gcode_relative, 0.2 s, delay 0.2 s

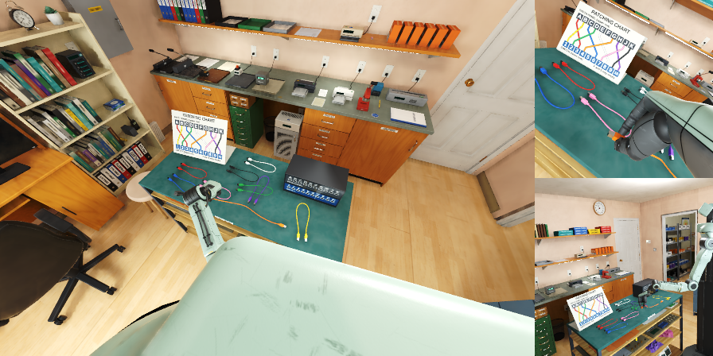R 483 -477 976, 17 0 -99, -1 -100 0, 0, tips 20 44 149, 21 69 150, 8 54 76, -14 51 68. Base. Head -74 52. Camera 51 -73 1796, 17 -59 -79, -96 -28 0

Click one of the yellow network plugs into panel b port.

G91 G1 X27.0 Y-2.6 Z-25.6 A-0.1 B0.1 C-0.5 S0.0
